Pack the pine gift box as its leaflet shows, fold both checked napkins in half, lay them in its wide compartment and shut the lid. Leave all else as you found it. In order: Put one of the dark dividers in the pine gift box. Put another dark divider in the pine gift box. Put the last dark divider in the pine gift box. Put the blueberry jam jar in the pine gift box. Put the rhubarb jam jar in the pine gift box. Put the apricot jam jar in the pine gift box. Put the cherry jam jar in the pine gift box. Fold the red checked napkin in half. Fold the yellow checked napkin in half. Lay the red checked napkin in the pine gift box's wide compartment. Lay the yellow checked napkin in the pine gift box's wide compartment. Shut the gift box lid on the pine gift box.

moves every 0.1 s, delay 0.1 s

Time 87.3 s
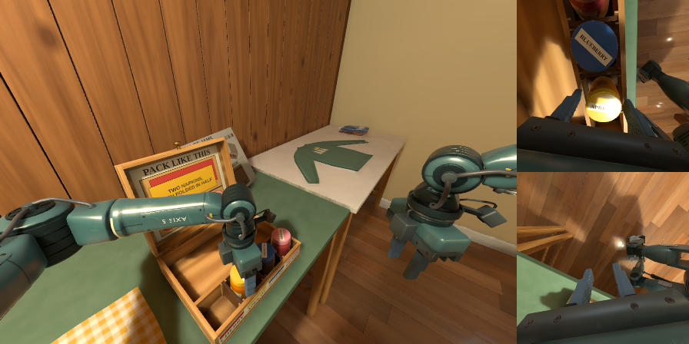C527 R570585312500600500502500400036e615504259 L490609322500600500545500411074e416554305

L498476499500500500514
L485471494501496500500
L469474488500491500500
L456483484500487500500
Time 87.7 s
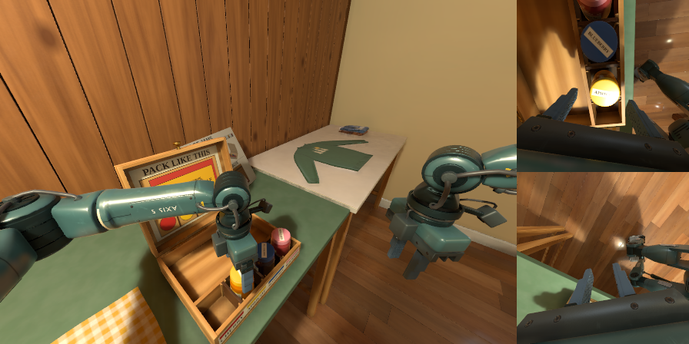C527 R570585312500600500502500400036e615504259 L484599320500600500550500413088e410549303

L450491482500485500500
L448497480499484500500
L447499481499483500500
L446501481499483501500
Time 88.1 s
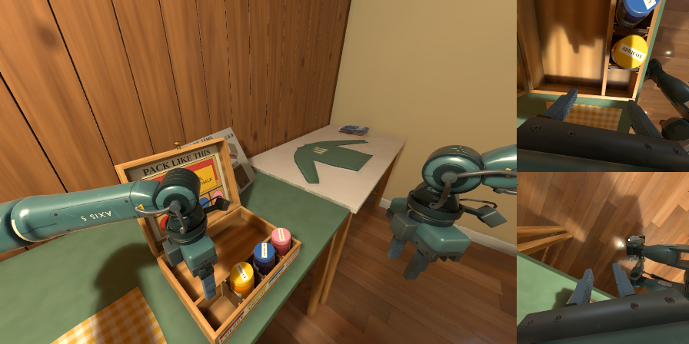C527 R570585312500600500502500400036e616504259 L462596313501600500568500427088e390549291

L447501481499484501500
L447500482500484501500e461496451
L447500482500483500500e463494445
L447500482500483500500
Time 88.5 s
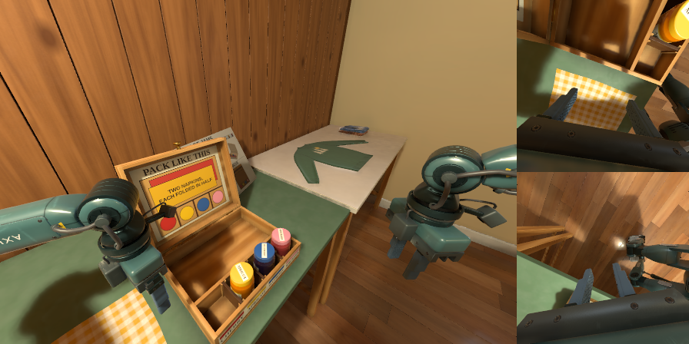C527 R570586312500600500502500400036e616504259 L443597306500600501582500443088e376548276

L447500483499484500500
L446499483499484501500
L447500481500483501500
L448500480500483501500
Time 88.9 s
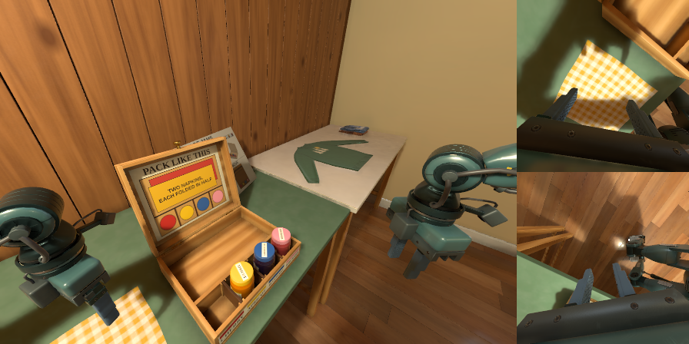C527 R570585312500600500502500400036e616503259 L418596298500600500594500467088e364546245

L447499480500483500500
L447499479500483500500
L448500478500483500500
L449500477499483501500
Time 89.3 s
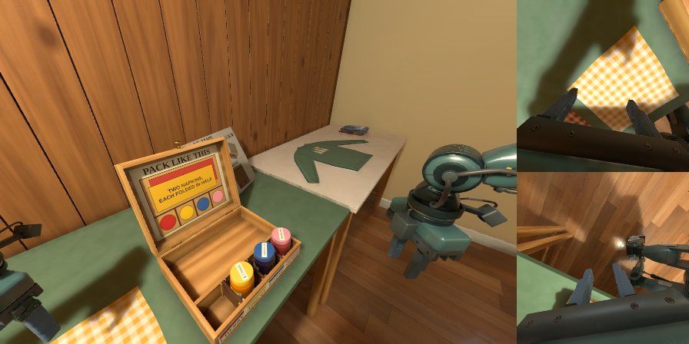C527 R570585312500600500502500400036e616503259 L398596291501600500599500488088e363544227

L450500477500484501500e509498457
L450500477500484500500
L449500476500483500500
L449501476499483501500
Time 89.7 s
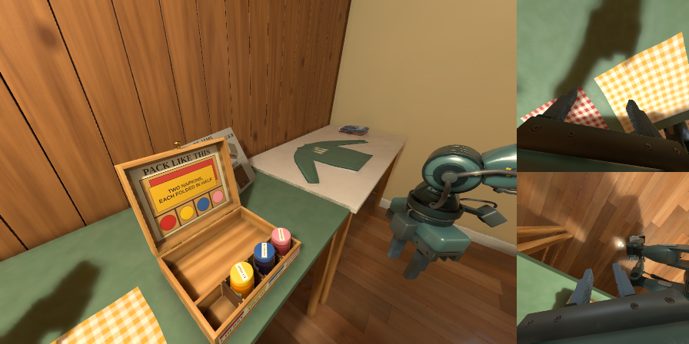C527 R570585312500600500502500400036e616504259 L374596280501600500599499515088e367542205

L449500476500484501500e510499477
L449500477500484500500e508500482
L449500477500483500500e506501487
L448500478500483501500e504499492
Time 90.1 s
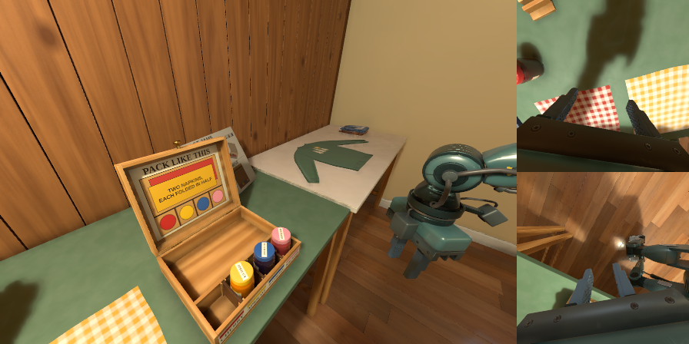C527 R570585313500600500502500400036e616503259 L353596271501600500593499538088e371542197

L448500477499484501500e502500496
L449500478499484501500
L450500479500484501500
L453500480500485501500
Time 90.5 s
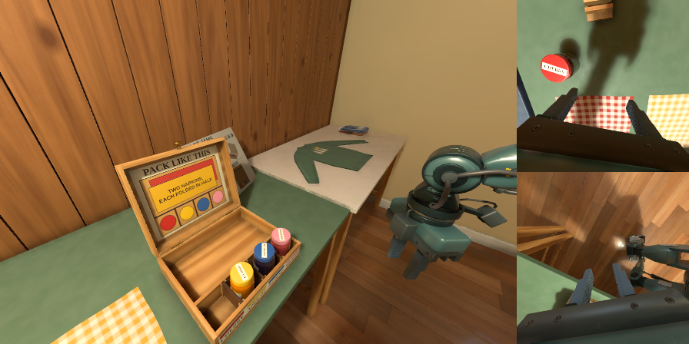C527 R570585312500600500502500400036e616504259 L331596262500600500581500559088e371541197

L457499482500487501500
L464500485500489500500e494503512
L472500489500491500500
L484500494
